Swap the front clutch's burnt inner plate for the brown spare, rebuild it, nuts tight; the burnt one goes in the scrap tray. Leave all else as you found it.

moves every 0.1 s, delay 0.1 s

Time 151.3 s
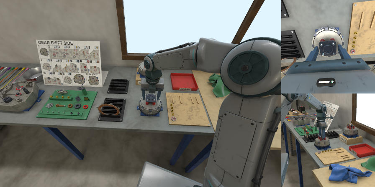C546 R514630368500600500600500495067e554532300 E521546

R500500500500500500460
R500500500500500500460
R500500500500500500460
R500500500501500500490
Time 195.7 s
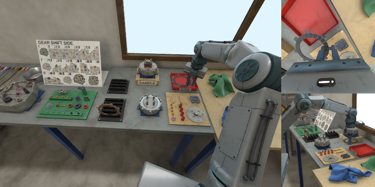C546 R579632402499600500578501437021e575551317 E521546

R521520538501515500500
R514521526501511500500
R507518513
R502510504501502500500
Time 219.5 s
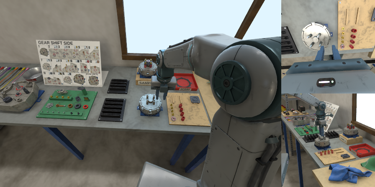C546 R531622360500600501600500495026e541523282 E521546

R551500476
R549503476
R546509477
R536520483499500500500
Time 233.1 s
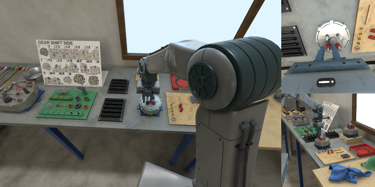C546 R509628364500600500600500495026e533527289 E521546

R506483500
R517490499
R530496499
R542498498
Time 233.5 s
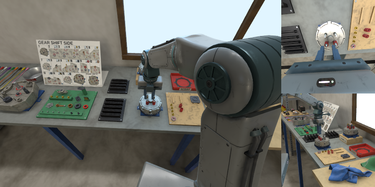C546 R514622363500600500600500495026e536526286 E521546

R550499498
R553500498
R553501498
R552501498
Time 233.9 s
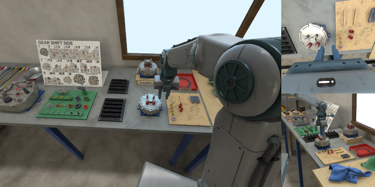C546 R535622363500600501600500495026e543524284 E521546

R551504498
R547510498
R535521498
R519533499e501507517
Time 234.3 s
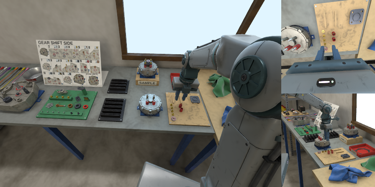C546 R556625362500600501600500495026e548525285 E521546

R506535500
R501529500
R501518499
R500508500
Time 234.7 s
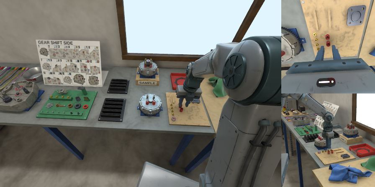C546 R559639361500600500600500495026e547527292 E521546

R499502500
hold
hold
R500505500
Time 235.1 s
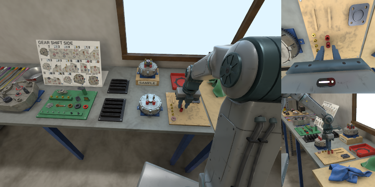C546 R559640361500600500600500495026e547528292 E521546

R500511500
R500515500
R500513500
R500507500
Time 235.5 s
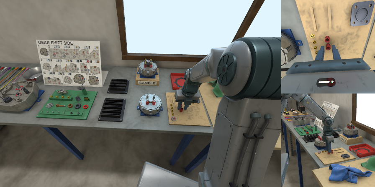C546 R559645361500600500600500495026e547529295 E521546

hold
hold
R500500500500500500474
hold
hold
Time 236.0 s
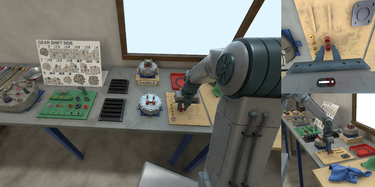C546 R559646362500600500600500495016e547529296 E521546

hold
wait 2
R500490500
R500477500
R500462500
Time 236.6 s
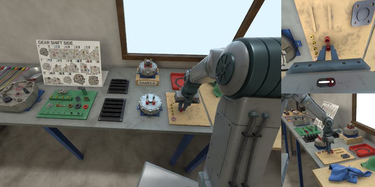C546 R559643361500600500600500495016e547528293 E521546

R498453500
R488452503
R477458506
R463473510
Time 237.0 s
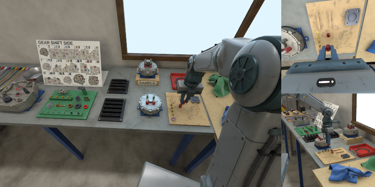C546 R555624362500600501600500495016e546524284 E521546

R454487513
R449496515
R448499514
R451500513
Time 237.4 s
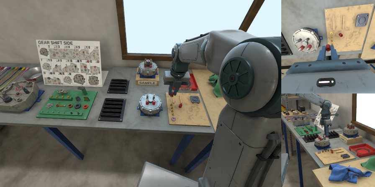C546 R535618368500600500600500495016e540526287 E521546

R456501512
R470503509
R484504504
R494503501
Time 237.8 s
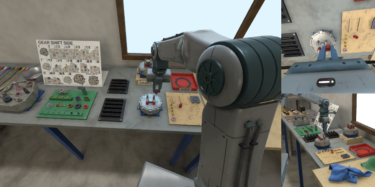C546 R520619372500600500600500495016e536528292 E521546

hold
hold
hold
R501501500
R501503500
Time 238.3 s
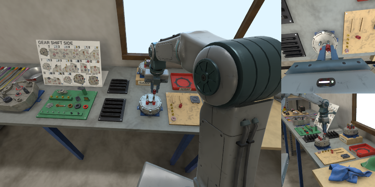C546 R518620372500600500600500495016e536528292 E521546

R501505500
R500507500
R500510499
R500514499
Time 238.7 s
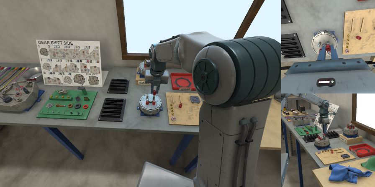C546 R519622372500600500600500495016e536529293 E521546

R500515500
R500516500
R500515500
R500513500
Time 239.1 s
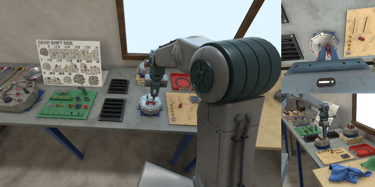C546 R519629372500600500600500495016e535530296 E521546

R500508500
hold
hold
R500501500499500500510
